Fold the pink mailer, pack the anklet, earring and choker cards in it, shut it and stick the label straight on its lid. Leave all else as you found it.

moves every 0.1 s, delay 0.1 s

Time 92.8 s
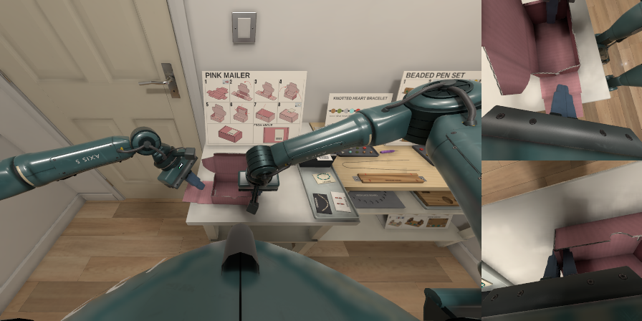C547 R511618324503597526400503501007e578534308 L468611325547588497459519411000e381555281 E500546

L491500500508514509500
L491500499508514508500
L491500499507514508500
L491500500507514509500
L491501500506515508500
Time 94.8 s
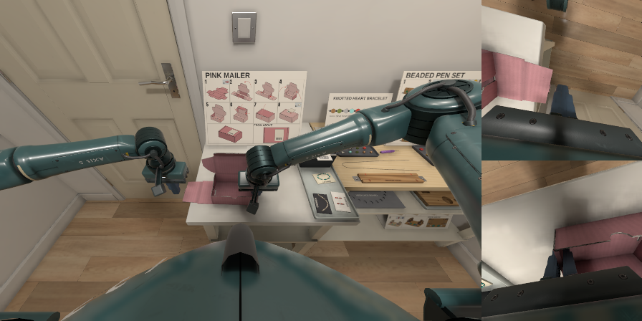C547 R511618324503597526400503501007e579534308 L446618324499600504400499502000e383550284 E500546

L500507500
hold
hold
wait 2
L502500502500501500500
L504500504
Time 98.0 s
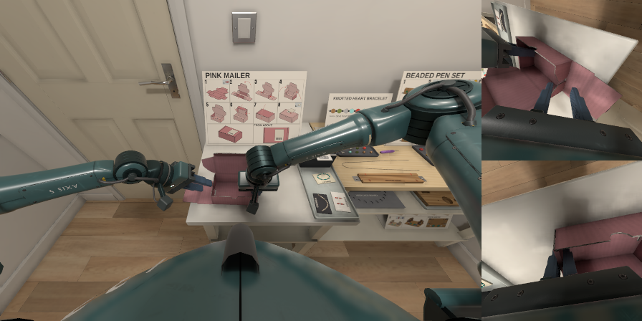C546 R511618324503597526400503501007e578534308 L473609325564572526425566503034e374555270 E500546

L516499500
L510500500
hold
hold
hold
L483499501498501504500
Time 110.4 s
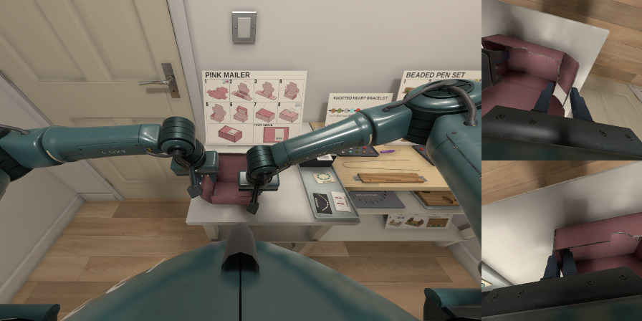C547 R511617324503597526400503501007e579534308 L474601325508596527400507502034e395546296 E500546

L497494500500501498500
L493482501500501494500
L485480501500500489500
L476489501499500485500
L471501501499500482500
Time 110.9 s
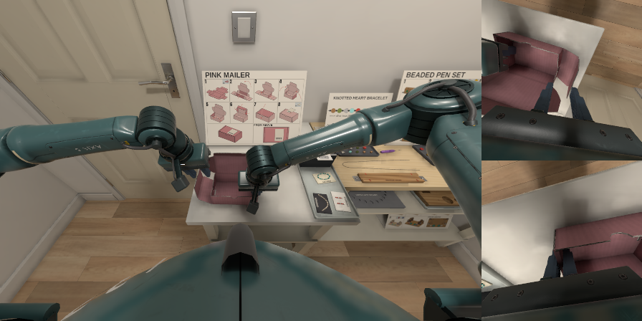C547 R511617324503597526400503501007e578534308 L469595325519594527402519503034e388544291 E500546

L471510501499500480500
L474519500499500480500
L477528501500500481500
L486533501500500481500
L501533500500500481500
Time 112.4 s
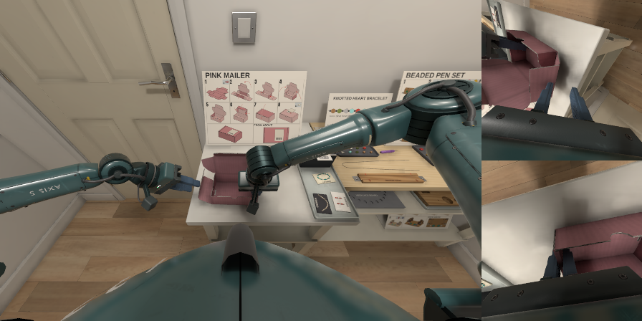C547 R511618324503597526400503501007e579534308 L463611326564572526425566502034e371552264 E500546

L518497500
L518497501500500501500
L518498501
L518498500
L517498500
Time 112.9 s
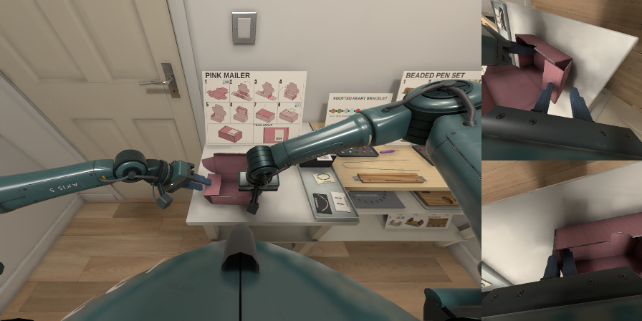C547 R511618324503597526400503501007e579534308 L472609325564572526425566502034e374555270 E500546

L517498500
L516499500
L510501500
hold
L501501501
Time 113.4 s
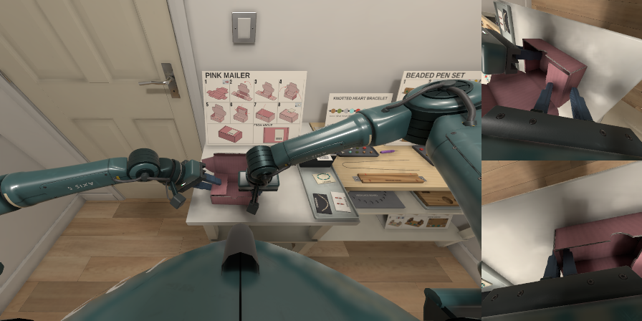C547 R511618324503597526400503501007e579534308 L479608325564572526425566502034e378557276 E500546

hold
L501501500500500501497
L501503500500500508500
L502505500500500515497
L502506500500500518500
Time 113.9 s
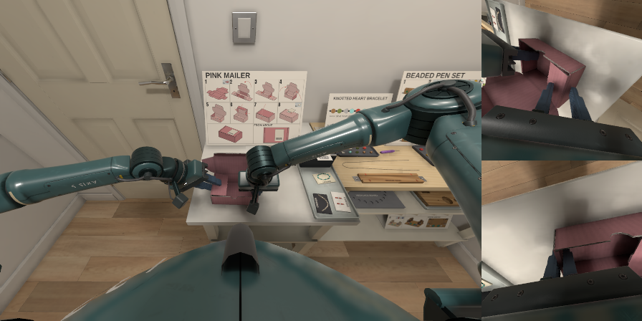C546 R511618324503597526400503501007e579534308 L479609325557578526419559502029e380557277 E500546

L502508500500500519495
L501509500500500519500e524495527
L502509500500500519500
L502510500500500519500
L501510500500500519500
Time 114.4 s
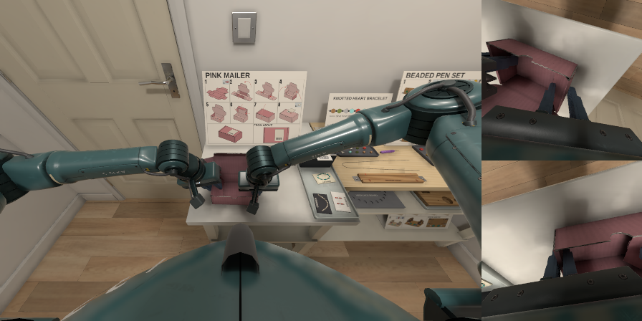C546 R511618324503597526400503501007e579534308 L479613325526592527404527502025e391555291 E500546

L500509500500500519500
L500508500500500518490
L496504500500500514490
L492500501500500509484
L495499501500500505500
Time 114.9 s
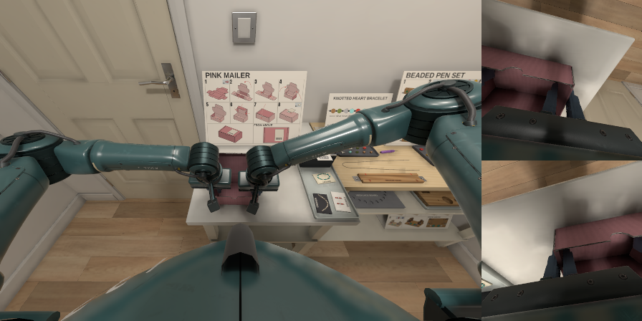C547 R511618324503597526400503501007e579534308 L478616325497596528400496502013e405553301 E500546

L499500501
L500503501
L500506501
L500508501499500501497
L500511501499500501504
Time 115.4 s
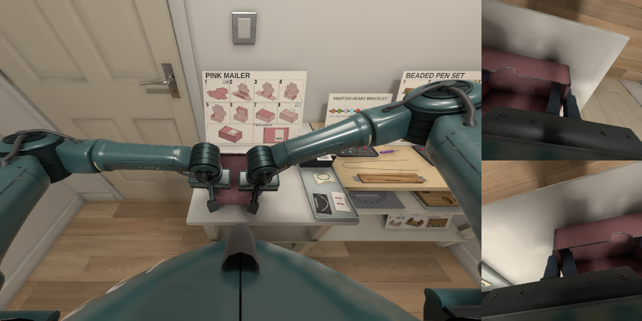C546 R511618325503597526400503501007e579534308 L477616325495596528400494502007e406553302 E500546

hold
hold
L500509500
hold
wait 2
L500501501500500500500
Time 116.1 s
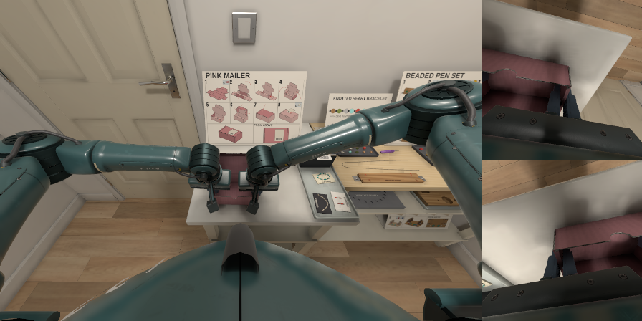C546 R511618325503597526400503501007e579534308 L477617325496596528400495503007e405553302 E500546

hold
hold
hold
L500500500500500500500
hold
hold
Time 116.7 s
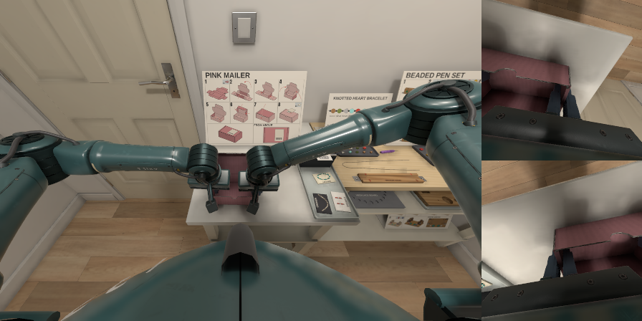C547 R511618324503597526400503501007e579534308 L477617325498596528400497503006e404553301 E500546

hold
L500500501500500501516
hold
hold
hold
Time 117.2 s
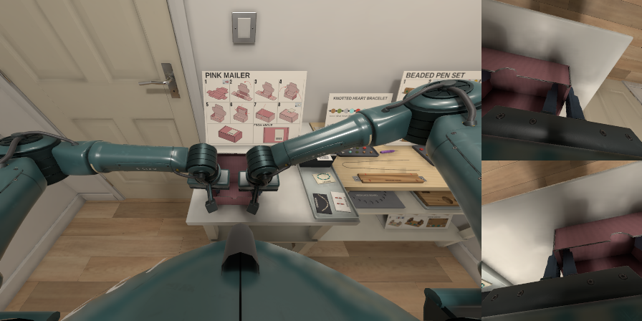C547 R511618324503597526400503501007e579534308 L477617325498596528400497503020e404553301 E500546

L499500501500498501500
L500497502502492499500
L502492503503487496500
L502487504504485493500
L501485503505485492500
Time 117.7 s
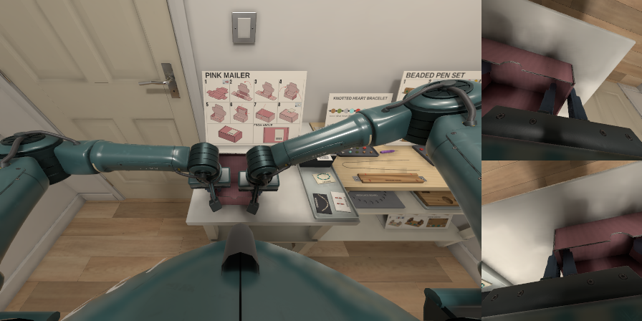C547 R511618324503597526400503501007e579534308 L478615326497595530400499492022e405554301 E500546

L500488502505485493500
L499492501505484495500
L499494500506484496500
L499495499506484496497
L499495498506484495509
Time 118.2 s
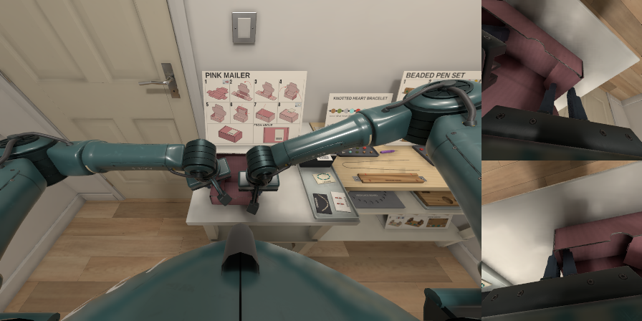C547 R511618324503597526400503501007e579534308 L478609326498592539408513464023e404554300 E500546

L498495499506484495500
L498496499505484496500
L498496499505486497494
L498497498503492498500
L498499498501497499500
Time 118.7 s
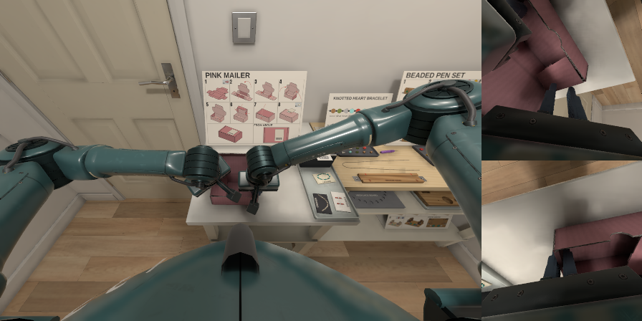C547 R511618324503597526400503501007e579534308 L477606326493588547423525441018e405557300 E500546

hold
L499502500
L499506500
L500509500
L500513500
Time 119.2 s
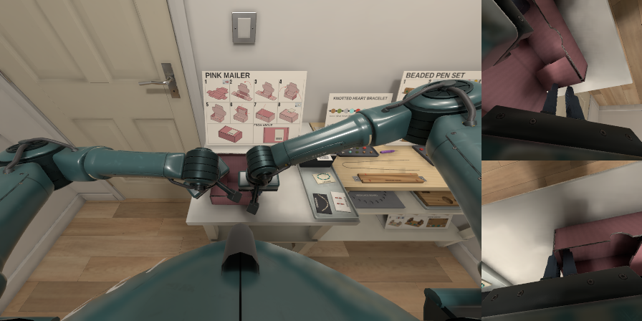C546 R511618324503597526400503501007e579534308 L476606325492588548425527439016e405557300 E500546

L499514501
L499517501
L498519501
L498518501
hold
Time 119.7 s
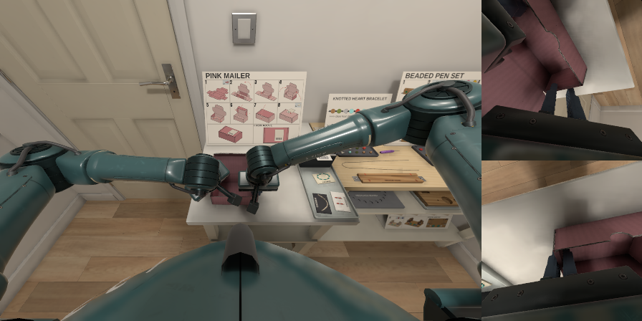C546 R511618325503597526400503501007e579534308 L477608325493586550425528440019e405559300 E500546

hold
L500509502496500501503
L501501503495501501500
L502500504494506502500
L502501504494511503500
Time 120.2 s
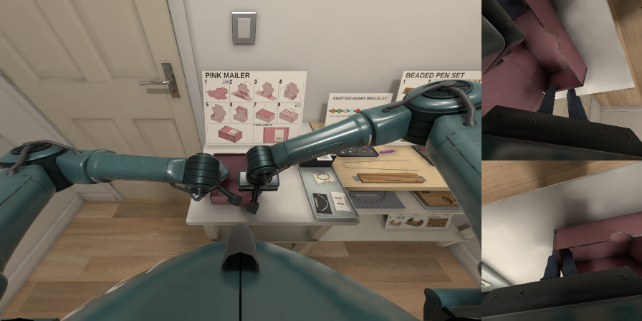C546 R511618324503597526400503501007e579534308 L477608325493587548424526440022e405558300 E500546

L502504502494514504500
L502505502494515504500
L502505501493516504500
L502505501493516504500
L502506501494515504500
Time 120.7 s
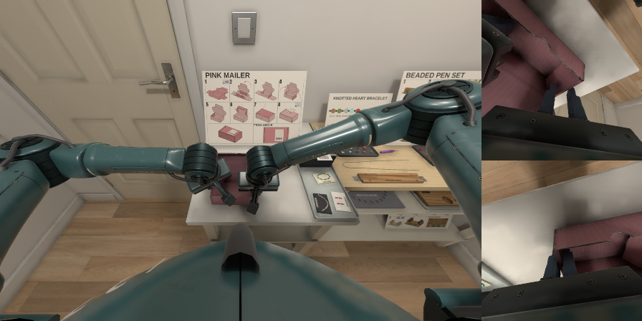C547 R511618324503597526400503501007e579534308 L478609326497592539410515459022e404555300 E500546

L502506501495515504500
L502507500495515504500
L502508499496515504500
L502508498496516505500
L501507498496515505485
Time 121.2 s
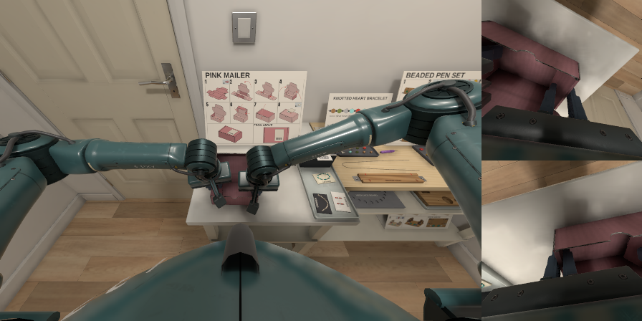C547 R511618324503597526400503501007e579534308 L479613326500595531401504486022e404553301 E500546

L497505499497510506500
L494504500499505507500
L497503500
L500503500500500502500
L501505500
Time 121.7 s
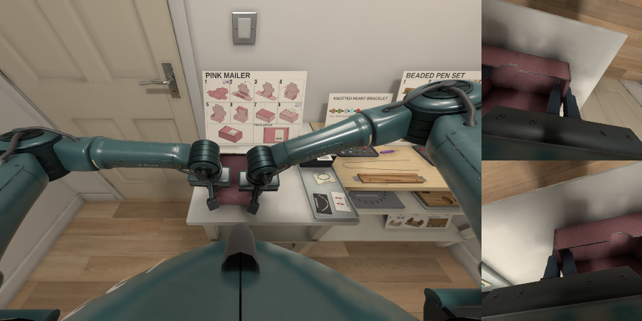C546 R511618324503597526400503501007e579534308 L477614325495596528400494502007e405552302 E500546

L501509500499500501497
L501512500499500500504
L501514500
hold
hold
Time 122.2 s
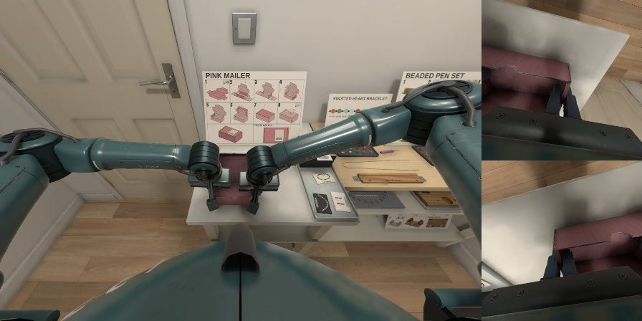C546 R511618325503597526400503501007e579534308 L477616326496596528400495503008e405553302 E500546

hold
hold
L501508499
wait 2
L500508499
L499508499499499502500
L498508499
L497508499499499503500
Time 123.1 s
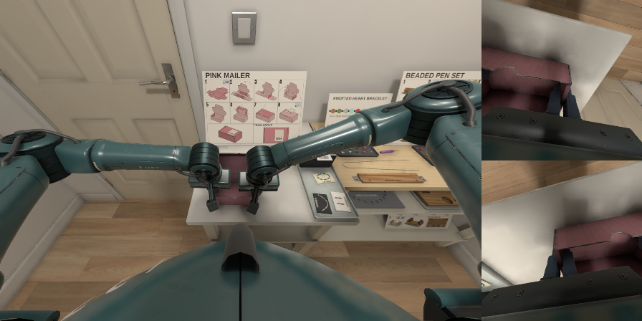C546 R511618324503597526400503501007e579534308 L477616326496596528400495503007e405553302 E500546

L496508500
L495508500
hold
hold
L500501501500500500500
hold
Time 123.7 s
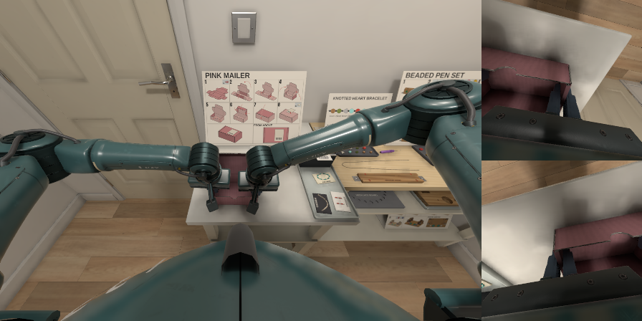C546 R511618324503597526400502501007e578534308 L477616326496596528400495503007e405553302 E500546

hold
hold
L500500500500500500500
hold
hold
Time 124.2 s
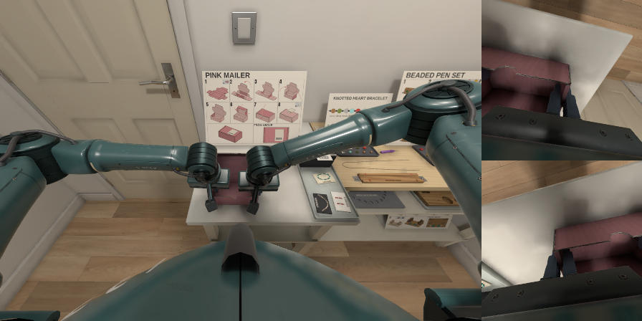C547 R511618324503597526400503501007e579534308 L477616325498596528400497503006e404553301 E500546

hold
L500500501500500501516
hold
hold
L500501500
L499500500500498501500
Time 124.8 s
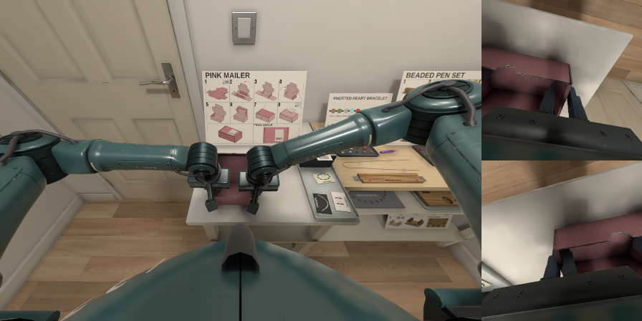C547 R511618324503597526400503501007e579534308 L477616326498596528400497503022e404553301 E500546

L498497501502492501500
L499493503503487497500
L502488503504485493500
L503486503505485492500
L502488502506485493500
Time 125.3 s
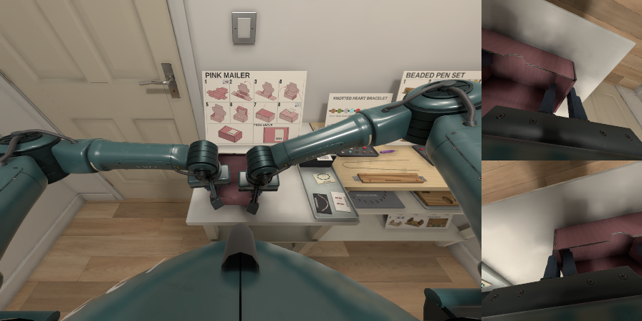C547 R511618324503597526400503501007e579534308 L477613326497595531401501487023e404553301 E500546

L500492501506484494500
L500494499505484495500
L499495499505484495500
L499495499506484495500
L498496499506484496500
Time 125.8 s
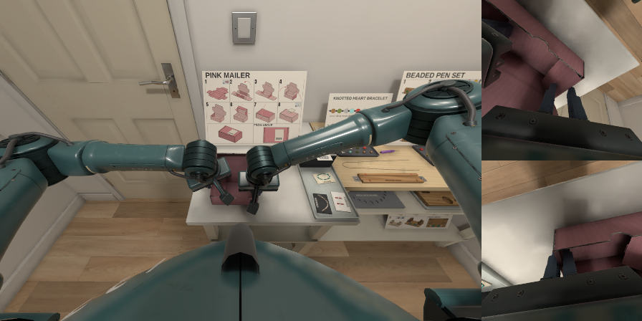C547 R511618324503597526400502501007e579534308 L478608326497592540410515459023e404554300 E500546

L498496498506484496500
L498496498505486496494
L498497498503491498500
L498499499
L499500500500500500500
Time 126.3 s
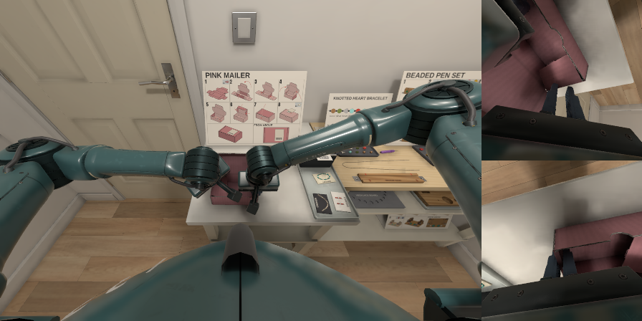C547 R511618324503597526400503501007e579534308 L477606325492588547425526439016e405556301 E500546

L499502500
L500505500
L500509500
L499513500
L499518500
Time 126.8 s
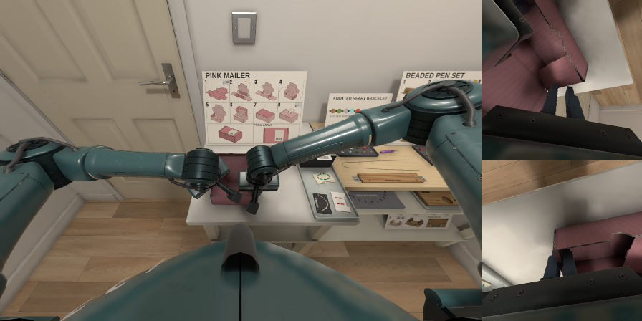C546 R511618324503597526400502501007e579534308 L476606325492587548425527439016e405557301 E500546

L499516501
L499518501
hold
L499518501496500501497
hold
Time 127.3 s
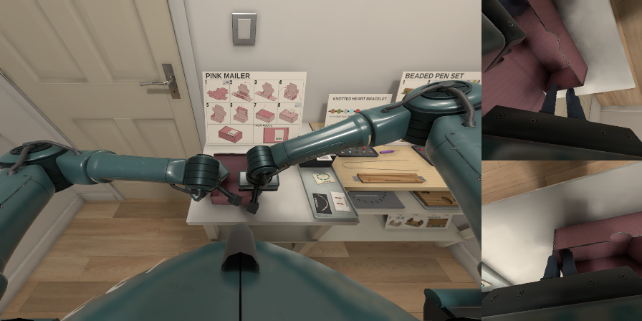C546 R511618325503597526400502501007e579535309 L477608326493586550425528440019e405558301 E500546

L499517500496500500500
hold
hold
L499516501496499501510
L500508501496499501504
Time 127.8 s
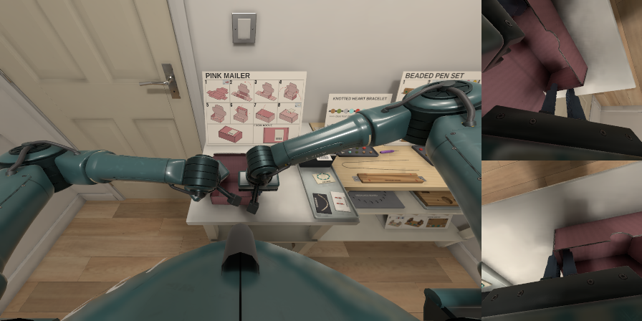C546 R511618325503597526400502501007e579534308 L476608326493586550425529441019e405558300 E500546

L502501502495501501500
L502498503494506502500
L502500504494512503497
L502503502494515503500
L502504502494515503500
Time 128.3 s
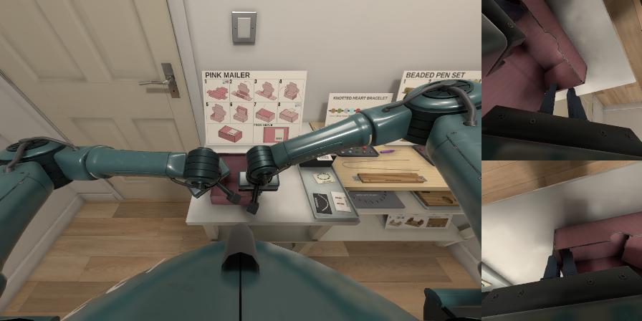C546 R511618324503597526400502501007e579534308 L477608326494589545419522446021e405556300 E500546

L502505502494515504500
L502506502494515504500
L502505501494515504500
L502505500494515504500
L503506499495515504500
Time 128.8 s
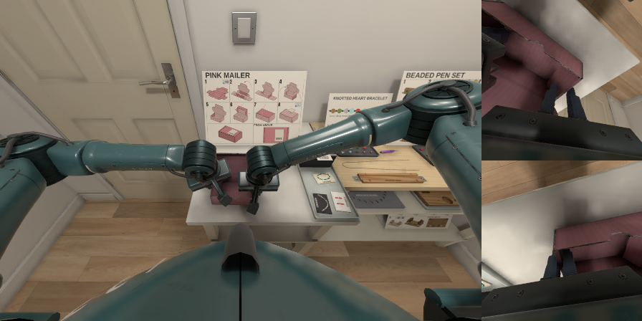C547 R511618324503597526400502501007e579534308 L478610326499593537406512467020e404553300 E500546

L503506499496516505500
L502506498496516505500
L501506498496514505486
L498505499497510505500
L496504500499506504500
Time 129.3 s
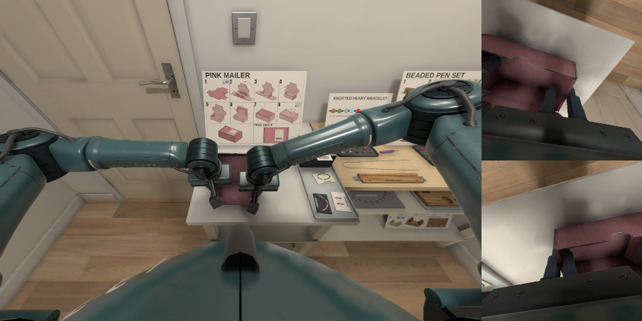C547 R511618324503597526400503501007e579534308 L479613325499596529400500497018e405552301 E500546

L499504500499502502495
hold
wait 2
L500505500
L499508499
L498510499
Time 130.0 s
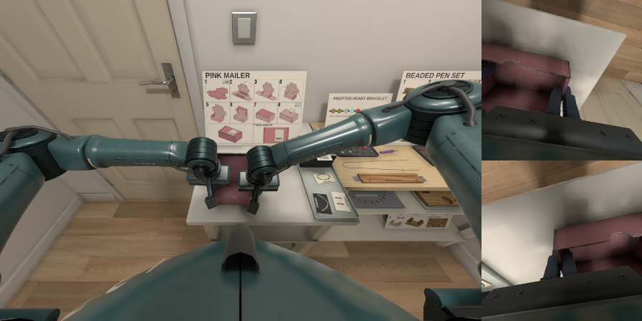C546 R511618324503597526400503501007e579534308 L477613325498596528400497503006e404551301 E500546

L497513498
L496516498
L495518497
L494521497
L493524496
